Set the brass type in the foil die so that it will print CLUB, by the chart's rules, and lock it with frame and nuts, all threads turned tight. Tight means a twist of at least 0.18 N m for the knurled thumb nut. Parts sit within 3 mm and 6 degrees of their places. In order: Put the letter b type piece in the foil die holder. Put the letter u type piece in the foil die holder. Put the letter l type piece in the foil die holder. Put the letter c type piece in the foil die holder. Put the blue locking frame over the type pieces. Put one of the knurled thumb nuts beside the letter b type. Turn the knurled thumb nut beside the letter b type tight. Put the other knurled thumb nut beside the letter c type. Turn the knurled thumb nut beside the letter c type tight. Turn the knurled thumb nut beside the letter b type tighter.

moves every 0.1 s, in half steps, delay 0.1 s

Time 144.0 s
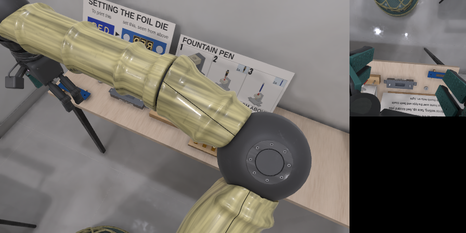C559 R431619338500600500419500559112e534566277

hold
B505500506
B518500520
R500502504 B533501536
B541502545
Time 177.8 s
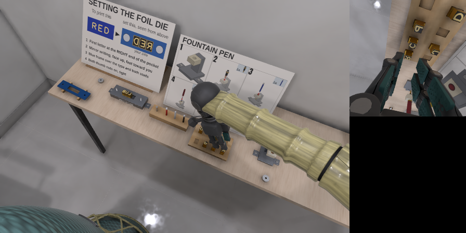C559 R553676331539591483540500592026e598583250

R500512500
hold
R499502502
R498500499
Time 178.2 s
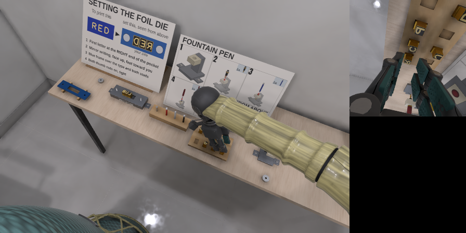C559 R554679331539591483540500592026e599585251

hold
hold
R498512499
R498526499e506518507
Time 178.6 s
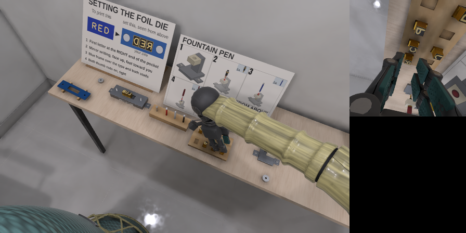C559 R554679331539591483540500592026e599585251

R498528499
R500522500
R498512499
R498506499
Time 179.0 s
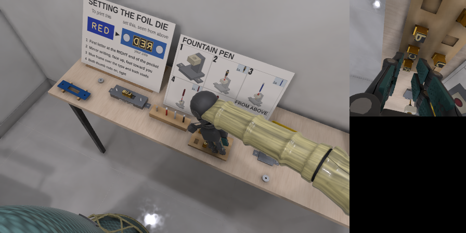C559 R554685331539591483540500592026e599588253

R500504500
hold
hold
R498498499500500500474
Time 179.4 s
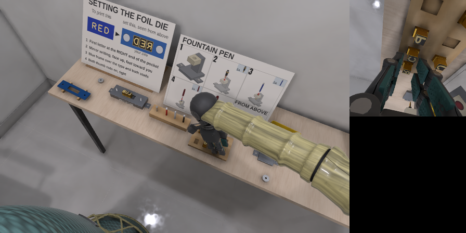C559 R554686331539591483540500592026e599588253

hold
hold
hold
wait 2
R499484502
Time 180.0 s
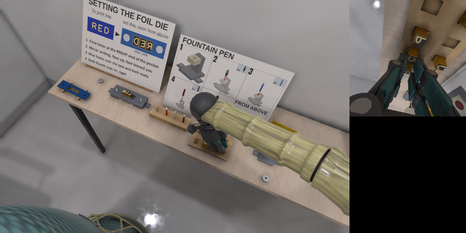C559 R553686331539591483540500592014e599588253

R497464501
R487440505
R474428511
R450438521
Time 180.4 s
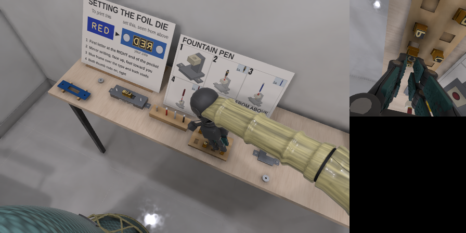C559 R553678331539591483540500592014e598584251

R427456531e463472554
R408466540e453474574
R395470546e442472584
R392474549
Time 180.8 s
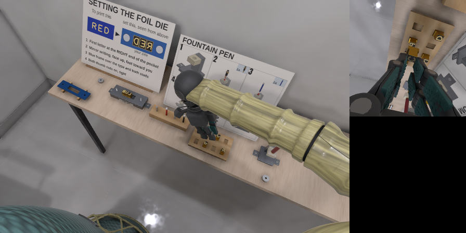C559 R535667339539590483540500592014e587576267

R392480553
R394486558
R395490561
R398494564e425500584
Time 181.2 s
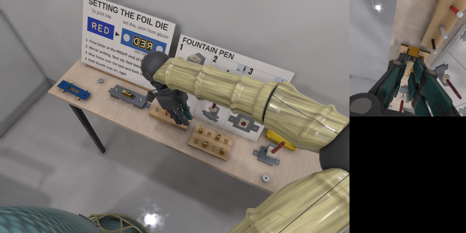C559 R512663350539590482540501592014e570571286

R399498567e423508583
R401502568502502501500
R401502568
R405510574
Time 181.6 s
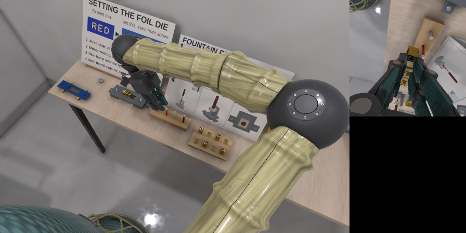C559 R493662363539590482541501591014e557572299

R416524580
R435542579
R456552571
R476554549
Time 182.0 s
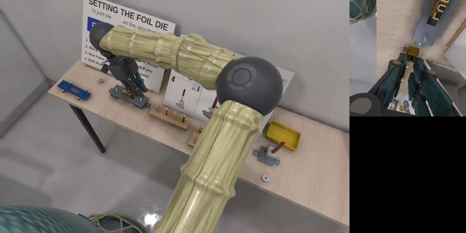C559 R473668381539590482541501591014e535580317

R489548528
R497534512
R501522503
R502512501
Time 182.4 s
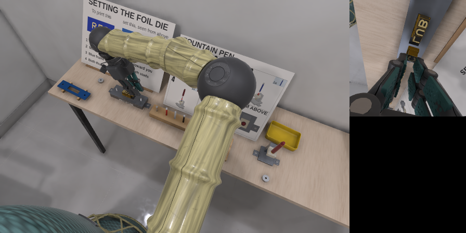C559 R471677387539591482541500591014e532585321

R502506501
R500502500
hold
hold
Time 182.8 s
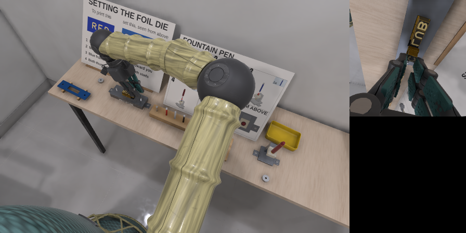C559 R471679387539591483541500591014e532586321

R497508501
R493516501
R495518502
R497514501
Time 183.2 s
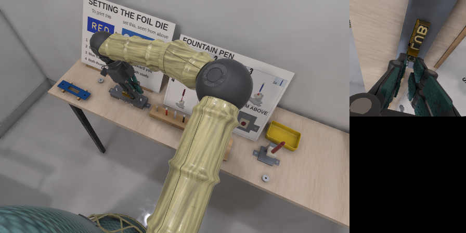C559 R470682387539591483541500591014e531587322

R500512500
R500510500
R498508499
R500504500
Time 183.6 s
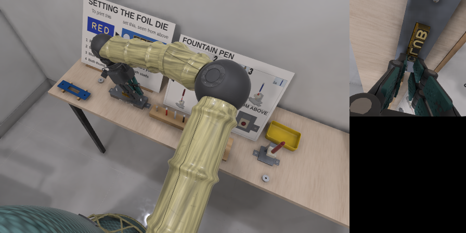C559 R470684387539591483541500591014e531589323

R501502498
hold
hold
hold
R500500500500500500512
